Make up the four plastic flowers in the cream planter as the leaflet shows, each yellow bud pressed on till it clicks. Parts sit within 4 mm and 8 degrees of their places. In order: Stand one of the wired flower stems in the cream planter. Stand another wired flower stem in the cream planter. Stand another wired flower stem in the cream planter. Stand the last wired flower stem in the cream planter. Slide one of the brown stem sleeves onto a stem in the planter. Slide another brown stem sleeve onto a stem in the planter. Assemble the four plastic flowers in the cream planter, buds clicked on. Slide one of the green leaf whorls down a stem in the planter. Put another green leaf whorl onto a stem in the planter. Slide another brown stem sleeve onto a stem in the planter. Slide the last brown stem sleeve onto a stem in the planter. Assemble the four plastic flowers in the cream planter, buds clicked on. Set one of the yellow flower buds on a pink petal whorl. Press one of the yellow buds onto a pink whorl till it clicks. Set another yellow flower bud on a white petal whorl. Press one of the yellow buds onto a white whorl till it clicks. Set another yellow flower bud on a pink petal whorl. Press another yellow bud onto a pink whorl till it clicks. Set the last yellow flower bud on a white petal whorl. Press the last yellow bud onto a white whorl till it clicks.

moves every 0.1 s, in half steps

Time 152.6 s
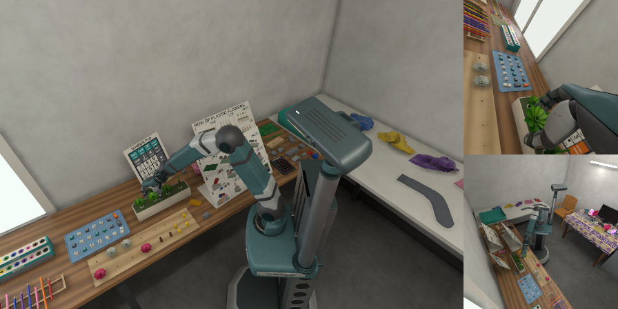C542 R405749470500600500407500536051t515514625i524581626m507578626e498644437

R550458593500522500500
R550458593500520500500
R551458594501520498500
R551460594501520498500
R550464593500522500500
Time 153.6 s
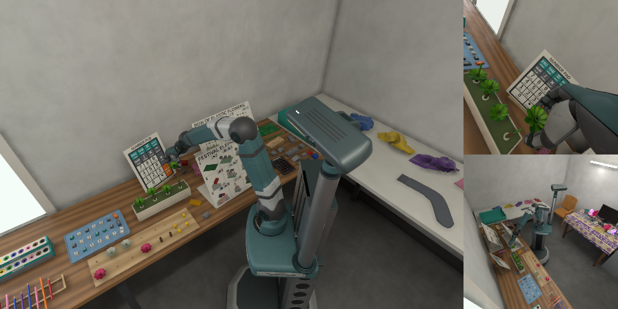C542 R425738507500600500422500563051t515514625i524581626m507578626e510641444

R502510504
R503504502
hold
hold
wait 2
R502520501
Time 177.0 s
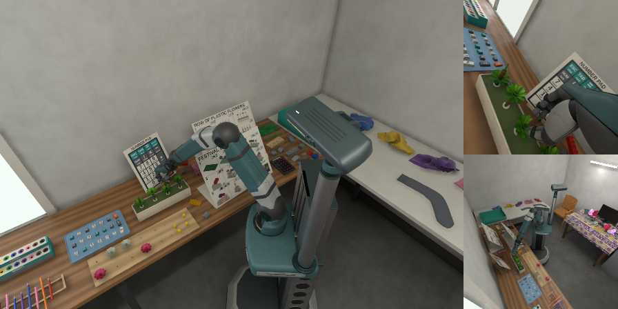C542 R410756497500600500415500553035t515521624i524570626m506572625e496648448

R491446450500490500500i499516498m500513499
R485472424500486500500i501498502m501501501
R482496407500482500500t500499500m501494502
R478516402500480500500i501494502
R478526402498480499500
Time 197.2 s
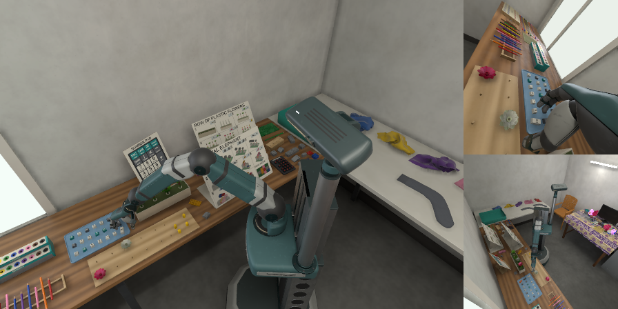C542 R372768435501600500400501509061t515509624i524585625m506585626e473662430

R478554444499490502500
R488544465
R496532485
R501520496
R499510497
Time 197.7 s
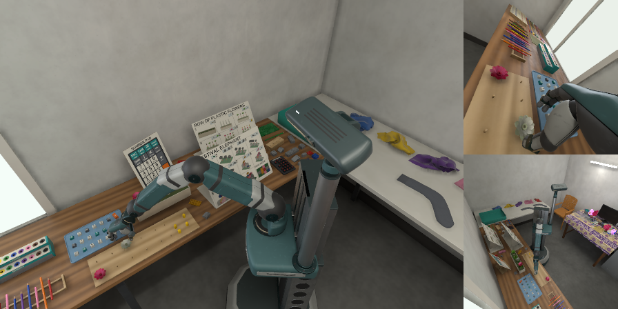C542 R370777428500600500400500506061t515509624i524585625m506585626e467669427

hold
hold
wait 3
R502508501t500503500i500499500m500499500
R504520501
R504532501
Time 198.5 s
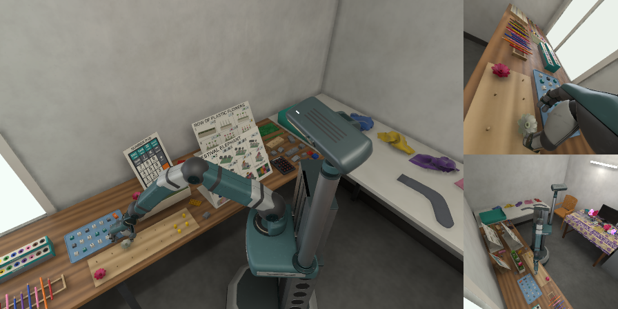C542 R370781428500600500400500506058t515511624i524584625m506584626e466670427

R502538501t500502500
R500538500t500499500i500498500m500498500
R500534500500498500500t500499500
R500524500
R500514500500500500500
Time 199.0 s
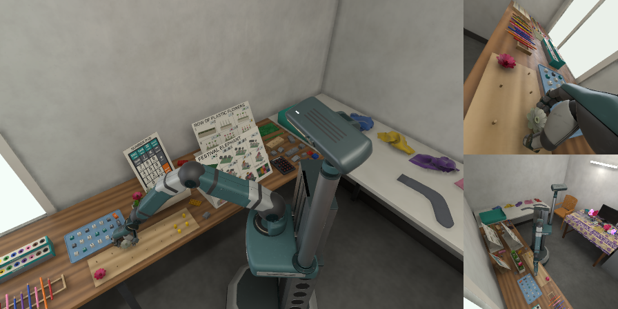C542 R370789428500600500400500505056t515511624i524583625m506583626e463675427

R500506500
hold
hold
Rt500505500i500495500m500495500
hold
hold
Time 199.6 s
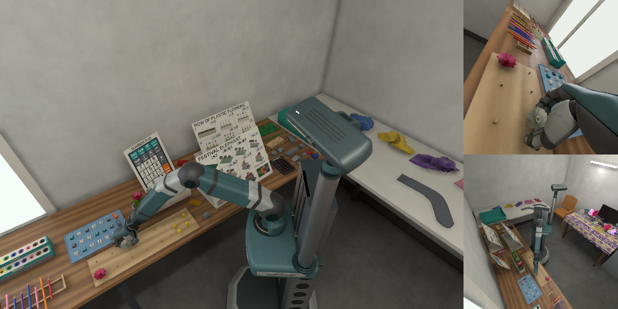C542 R370790428500600500400500505050t515514624i524579626m506579626e463676427

Rt500501500i500499500
Rt500499500
Rt500501500i500499500m500499500
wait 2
R500496500
R500486500
R501470503
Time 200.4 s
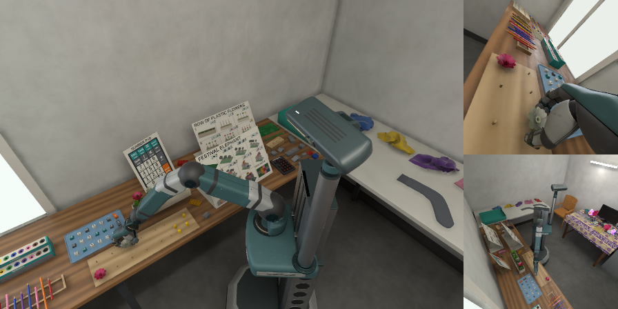C542 R370789428500600500400500505046t515516624i524577626m506577626e463675427

R502454504
R511444515500502500500
R528438534500506500500
R541436550500510500500
R545438561500512500500
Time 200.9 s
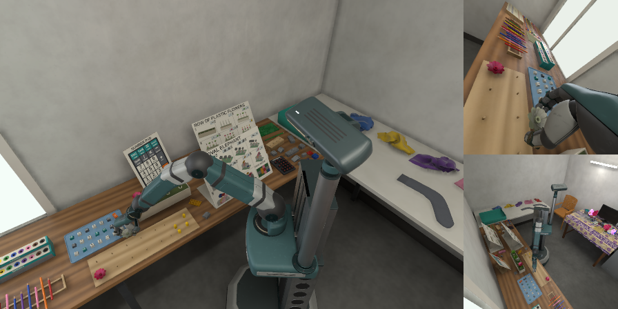C542 R376773435499600500400499510046t515516624i524577626m506577626e472663429

R549442566500512500500
R551444570501514498500
R553446571499514497500
R552448573501514498500
R552450575500516500500
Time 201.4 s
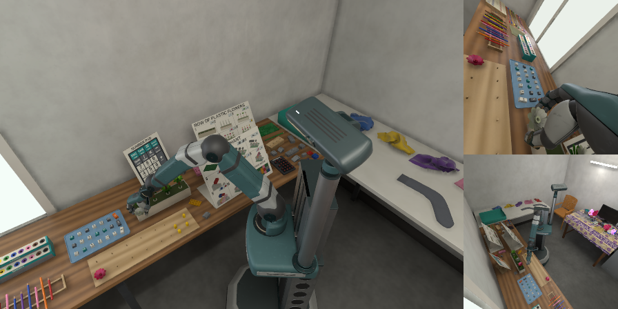C542 R390758453500600500403500523046t515516624i524577626m506577626e487651435

R553454578500518500500
R552458580501518498500
R551462581501518498500
R551464584501518498500
R553464585501518498500
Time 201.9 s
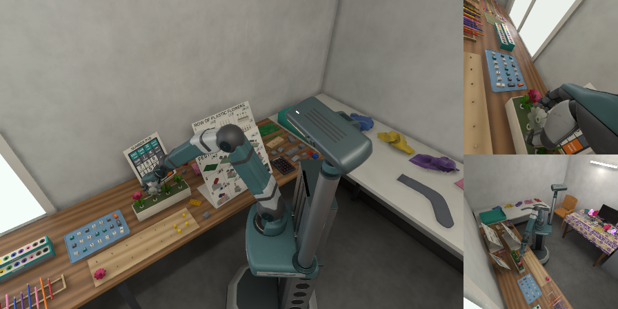C542 R403747472499600500407499537046t515516624i524577626m506577626e499644439

R553464585500520500500
R553466585500520500500
R553466585501520498500
R554468584501520498500
R550478579501518498500
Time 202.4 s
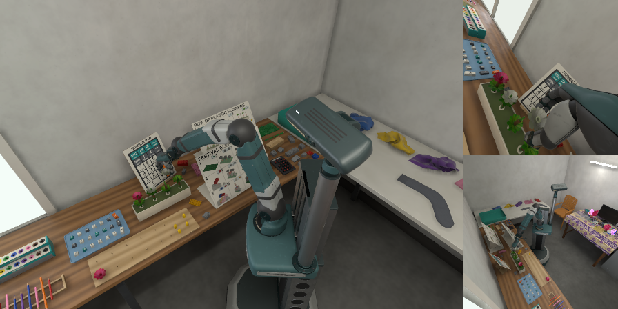C542 R418737497500600500417500556046t515516624i524577626m506577626e509641441

R545492568501516498500
R532504549500512500500
R516516526
R508520510
R504514505
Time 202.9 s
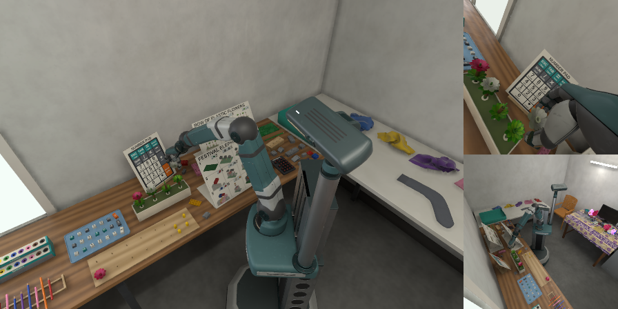C542 R425739507500600500422500563046t515516624i524577626m506577626e509641444

R502506504500500500500
R502502501
hold
hold
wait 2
R497518498
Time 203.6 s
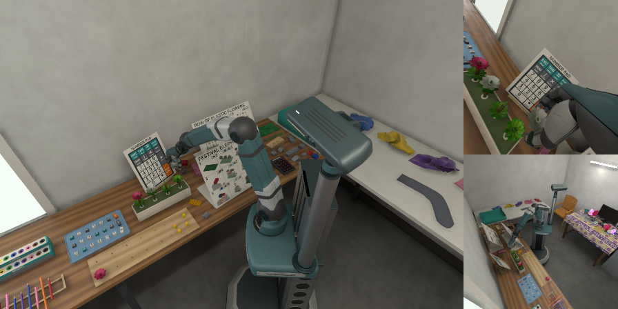C542 R426739508500600500422500563046t515516624i524577626m506577626e509641445

R494538498500498500500
R494552498
R498554499
R500540500
R500526500
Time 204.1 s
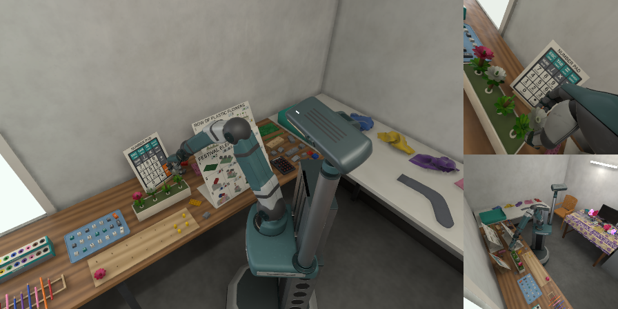C542 R425751507500600500422500562046t515516624i524577626m506577626e504644449

R501522498
R503522499
R503524502
R503526502500502500500
R503520502
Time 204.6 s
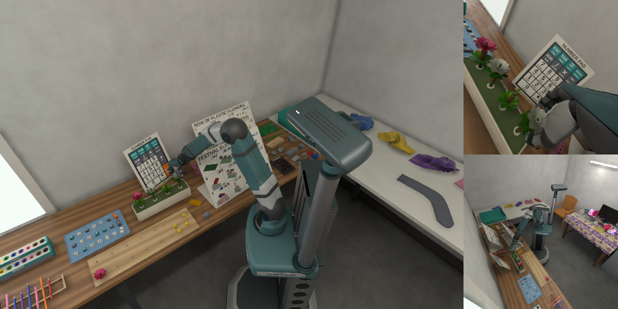C542 R425758507500600500422500563046t515516624i524577626m506577626e501646451

R503512502
R502506501
hold
hold
R500500500
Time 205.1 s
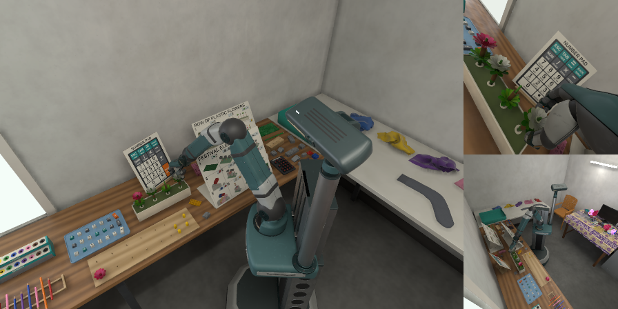C542 R426760508500600500422500563046t515516624i524577626m506577626e501647452

hold
Rt500494500i500506500m500506500
Rt500492500i500508500m500508500
R500498500
R500496500
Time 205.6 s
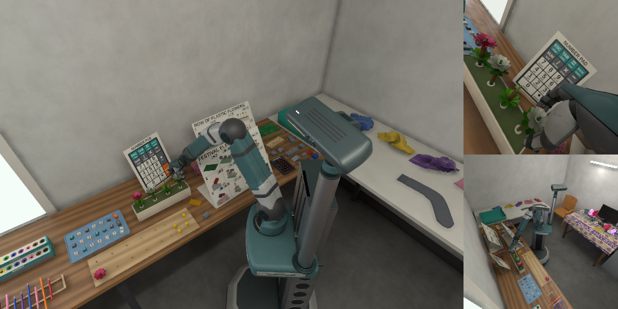C542 R426760508500600500422500563059t515510624i524584626m506584626e501647452

R500496500t500499500
hold
R500496500
R500484500
R498470499
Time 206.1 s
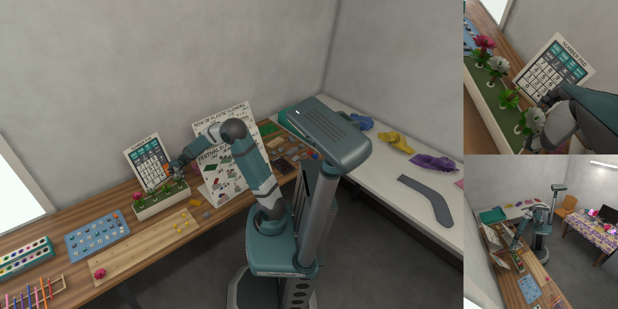C542 R426758508500600500422500563061t515509624i524585626m506585626e502646451

R494454491500498500500
R488446479500494500500
R470458452500488500500
R454478426500482500500
R444494412500480500500
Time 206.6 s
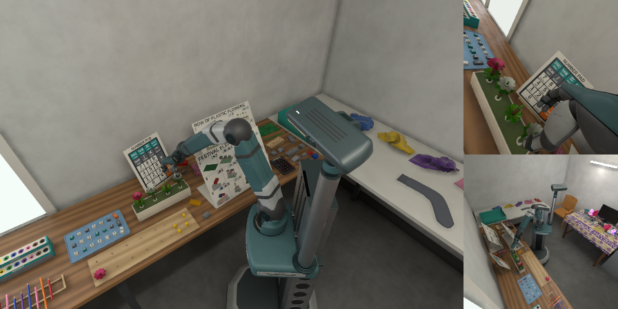C542 R419747498500600501417500556061t515509624i524585626m506585626e505643444

R442500408498478499500
R441504406498478499500
R441508406499478502500
R441512406499478502500
R441514406499480502500
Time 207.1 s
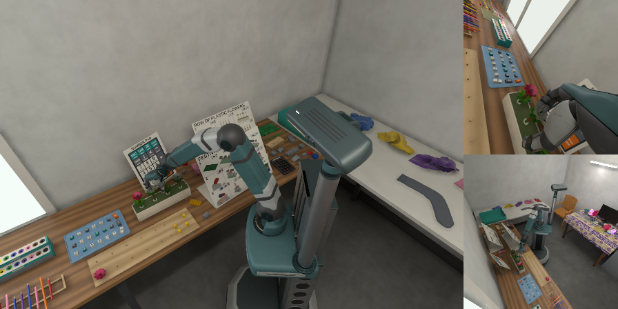C542 R404749474500600500407500537061t515509624i524585626m506585626e498644439

R443518407499480502500
R443520407500480500500
R443524407500480500500
R442524408500482500500
R442524408499482502500
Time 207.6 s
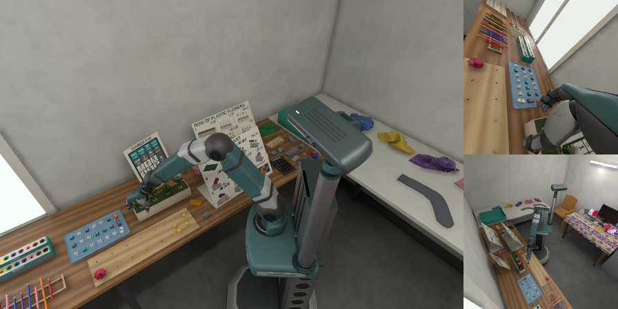C542 R388754449501600500402501519061t515509624i524585626m506585626e487650433

R442524408499482502500
R442526411499484502500
R442526411499484502500
R443526410500484500500
R443526410500484500500
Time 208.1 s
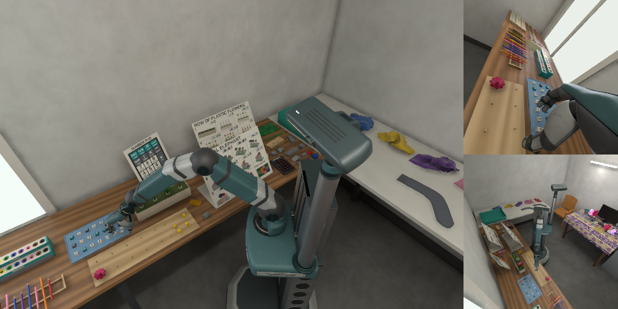C542 R372761425501600500400501503061t515509624i524585626m506585626e474660425

R445526411499486502500
R445526411499486502500
R447528412499486502500
R450530414499488502500
R456534426499490502500
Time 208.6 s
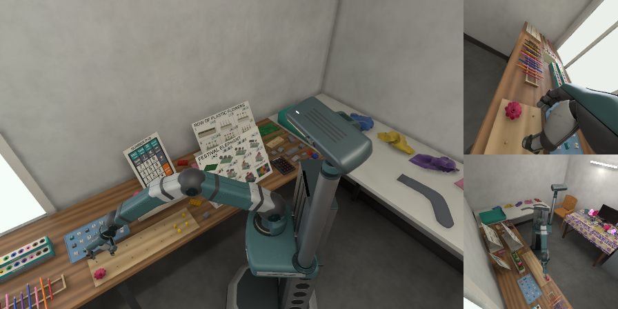C542 R357769401501600500400501490061t515509624i524585626m506585626e463676416

R467536443499492502500
R481534465
R493528485499498502500
R498518496
R498508499
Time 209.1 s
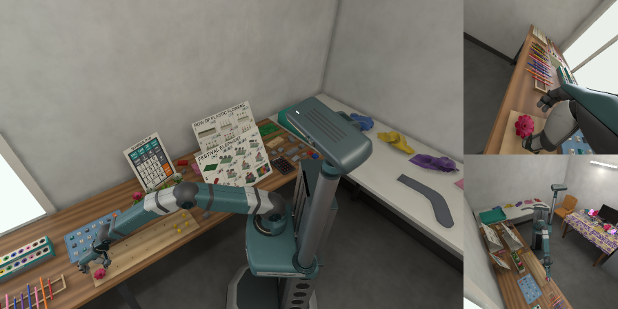C542 R352777393500600500401500486061t515509624i524585626m506585626e458686412

hold
R500500500
hold
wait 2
R503508499t500502500m500499500
R504520501
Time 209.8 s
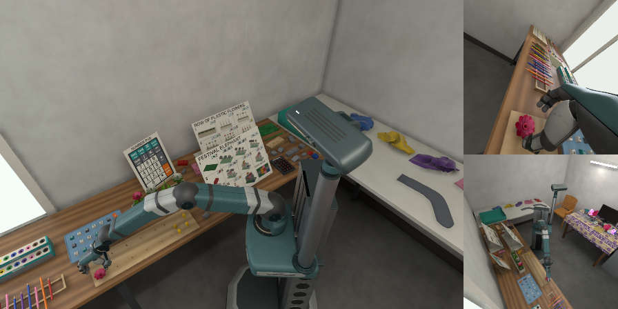C542 R352778393500600500401500486061t515509624i524585626m506585626e458686412

R503532499
R500538500i500499500
R500538500t500501500m500499500
R500534500
R500524500t500501500
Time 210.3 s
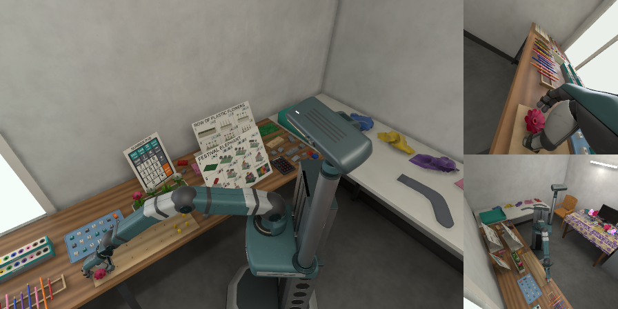C542 R352788393500600500401500486058t515511624i524584626m506583626e456691412

R500514500
R500506500t500501500m500499500
Ri500498500
hold
R502500501
hold
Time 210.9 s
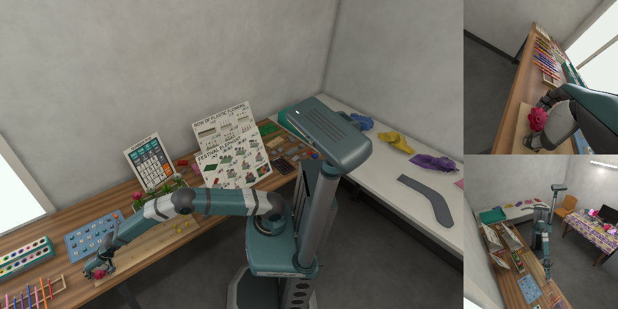C542 R352790393500600500401500486056t516511624i524583626m506582626e456693411

Rt500505500i500495500m500495500
hold
Rt499500500i500499500m500499500
Rt500501500i500499500m500499500
Rt500499500
Rt500501500m500498500
R500498500t500501500i500499500
R500490500i500499500
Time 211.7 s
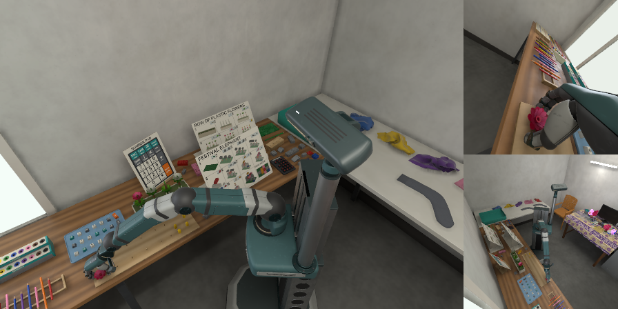C542 R352790393500600500401500486048t515515624i524578626m506577626e456692412

R500476500t500501500i500499500
R504460505t500501500
R507446515
R520440538500504500500
R533442562500510500500
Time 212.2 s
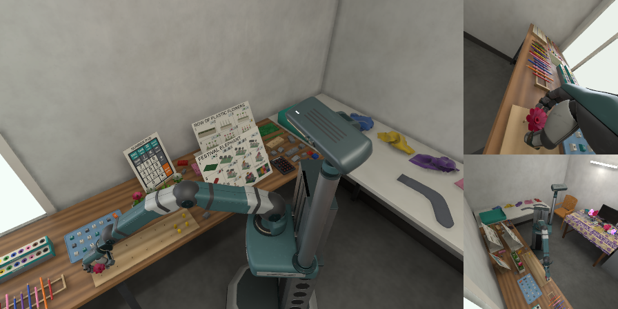C542 R354780395500600500401500487047t515515624i524578626m506577626e459683414

R541446577500512500500
R546454585501512498500
R549458587501514498500
R549460590501514498500
R548460592501516498500
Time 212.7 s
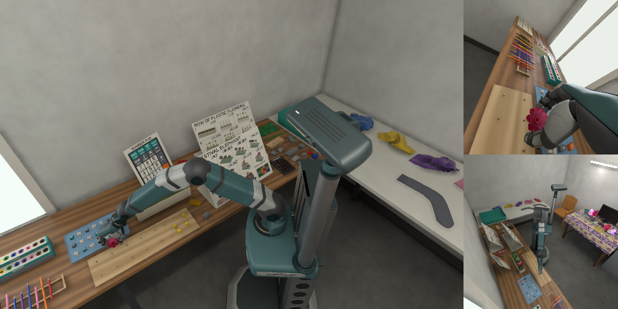C542 R367766419499600500400499500047t515515624i524578626m506577626e470665423

R547460591501516498500
R549460590501516498500
R549462590501516498500
R548462592501518498500
R548460592500518500500
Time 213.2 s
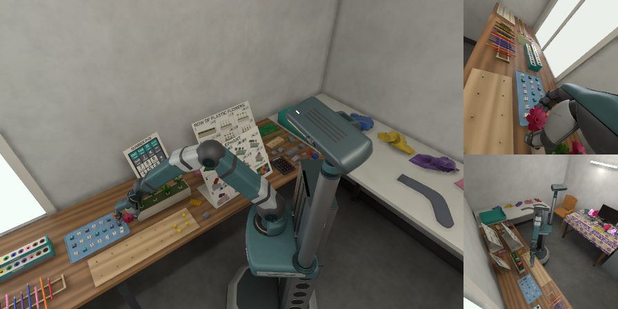C542 R381755443500600500401500515047t515515624i524578626m506577626e482653431

R548460592500518500500
R548460592501518498500
R550462593501518498500
R550462593501518498500
R548462592501520498500
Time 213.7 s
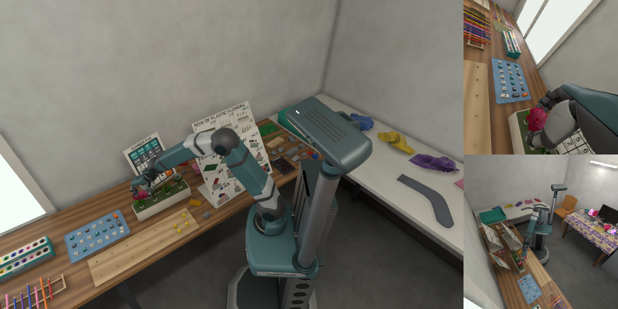C542 R394744467500600500405500532047t515515624i524578626m506577626e495646437

R550462593500520500500
R550466593500520500500
R549470590501518498500
R544482584501516498500
R539498571500516500500
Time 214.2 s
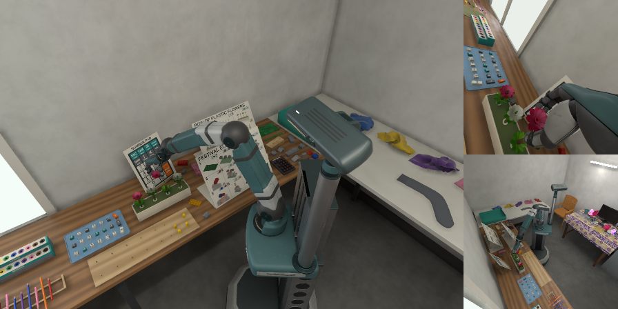C542 R407736491500600500413500549047t515515624i524578626m506577626e503643442

R524514546500510500500
R511522522
R504518508
R502508504
R502502501500500500500
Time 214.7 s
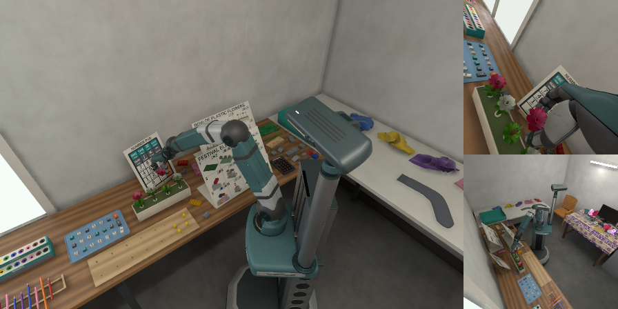C542 R410739497500600500415500553047t515515624i524578626m506577626e502644444

hold
R500500500
hold
hold
R498518503
R495538504
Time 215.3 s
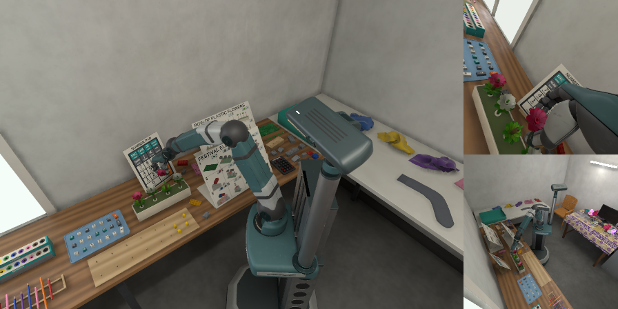C542 R410741497500600500415500553047t515515624i524578626m506577626e502644445

R495550504
R499550502
R500540500
R500526500
R501522498
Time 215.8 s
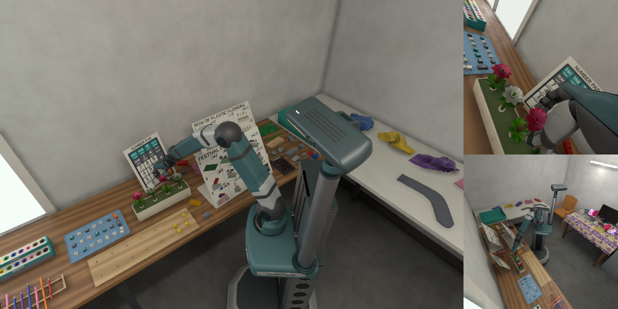C542 R410753498500600500415500553047t515515624i524578626m506577626e497648448

R501522498
R503526499
R504528498
R505522496
R502514497
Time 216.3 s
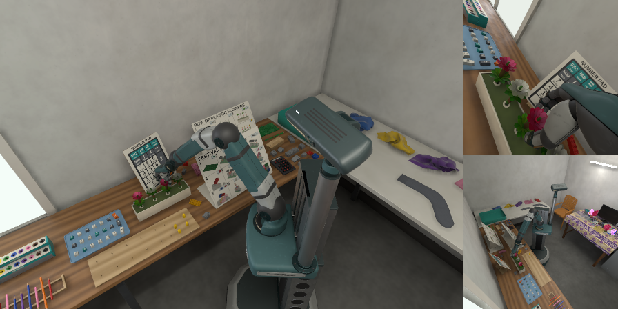C542 R410759497500600500415500553047t515516624i524577626m506577626e494650449

hold
hold
hold
hold
Rt500493500i500508500m500508500
R500498500
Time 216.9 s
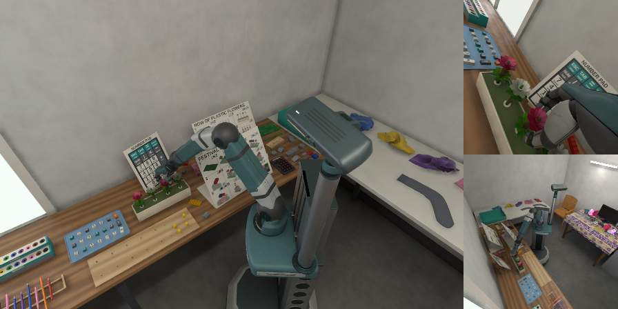C542 R410760497500600500415500553053t515513625i524581626m506581626e494650449

Ri500506500
R500496500
hold
R500494500
R502484501
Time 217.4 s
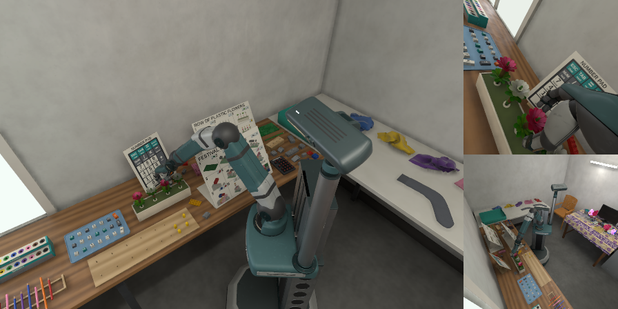C542 R410758497500600500415500553061t515509624i524585626m506585626e494649449

R502470501
R505452493
R513444482
R534460455500496500500
R553490430500492500500
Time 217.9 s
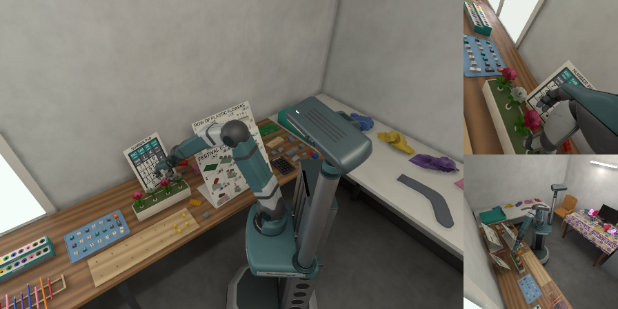C542 R416747490500600500414499551061t515509624i524585626m506585626e502643443

R562520421500492500500
R559544426498492499500
R553564434498492499500
R547576443498494499500
R540574452498494499500
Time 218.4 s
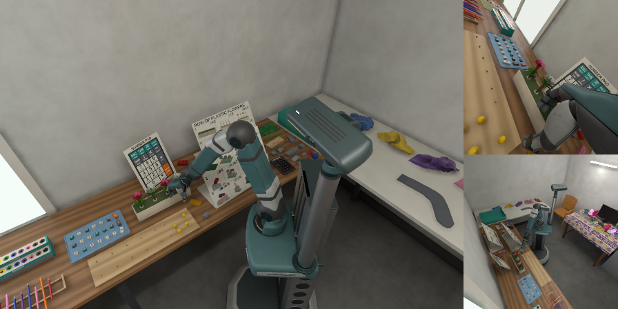C542 R431763472500600500411500545061t515509624i524585626m506585626e507640438

R529564462
R516550477500496500500
R507536490
R502522497
R500510500
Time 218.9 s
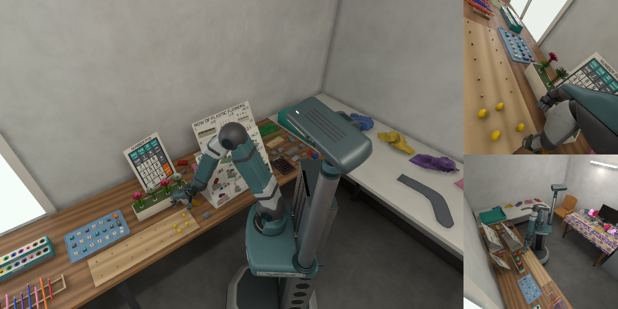C542 R434773468500600500410500543061t515509624i524585626m506585626e501643440

hold
hold
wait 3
R499504497t500513500i500489500m500488500
R499508494
R499516497t500513500i500489500m500487500
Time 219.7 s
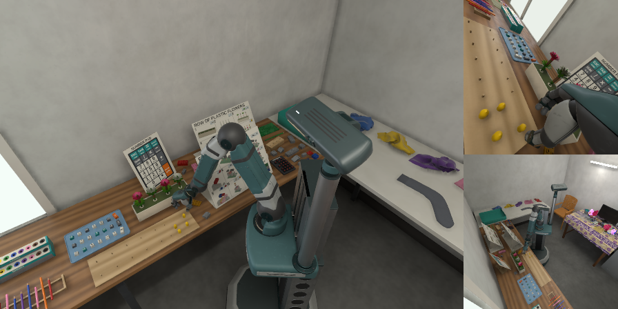C542 R434775467500600500410500543041t515519625i524575626m506575626e500644440

R500522500t500509500i500494500
R500526500t500503500i500494500m500494500
R500528500t500503500i500495500
R500530500t500500499i500498499m500498499
R500530500i500498500
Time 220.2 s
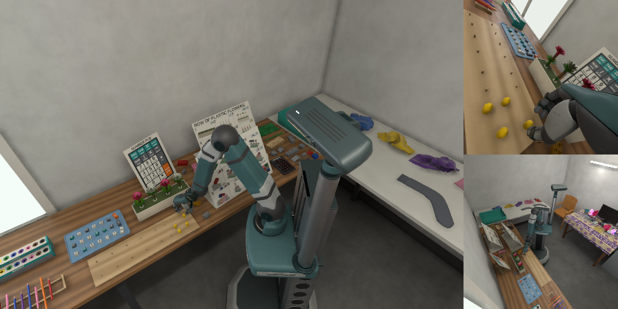C542 R434781467500600500410500543028t515525625i524568626m506568626e493648443

R500528500t500501500
R500526500
R500520500
R500514500
R500510500
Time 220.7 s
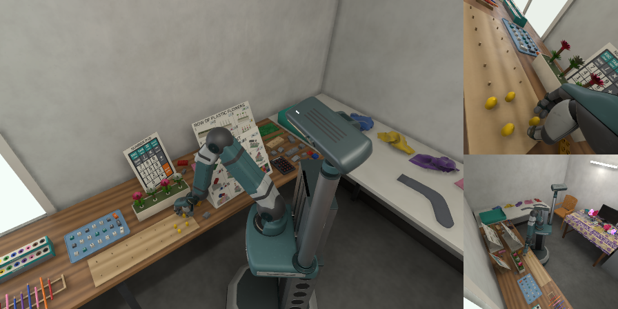C542 R434788467500600500410500543026t516526624i524567626m506568625e488652446

hold
R500502500
hold
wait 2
Rt500505500i500494500m500496501
hold
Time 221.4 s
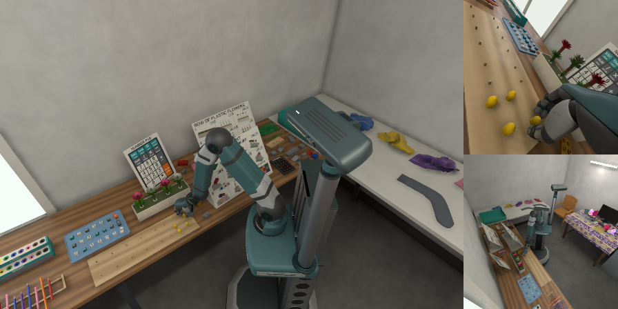C542 R434789467500600500410500543022t516528625i524564626m506566626e488653446

Rt500505500i500493500m500495500
Rt499504500i500493500m500494500
Rt499504500i500493500m500494500
Rt500505500i500493500m500494500
Rt500500499i500496499m500494499
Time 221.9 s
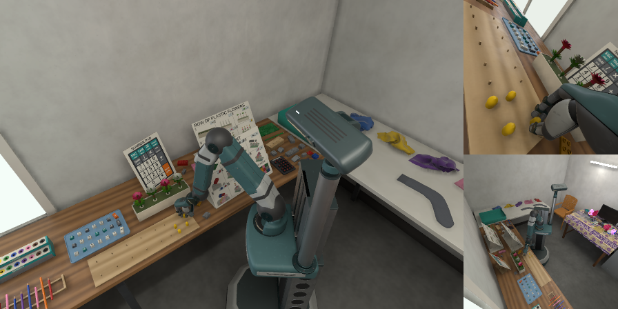C542 R434788467500600500410500543009t515533625i525556627m506558626e488653446

Rt501504499m500498499
Rt501509497i499496498m500497498
Rt501511497
R500494500i499496498m500497498
R500484500i498495498m500496498
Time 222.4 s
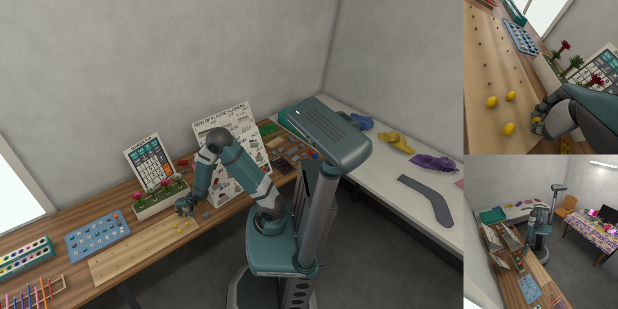C542 R434788467500600500410500543008t515534624i525555626m506558626e488652446

R500468500
R499452502
R489436512500502500500
R477422526498504499500
R468414539498504499500
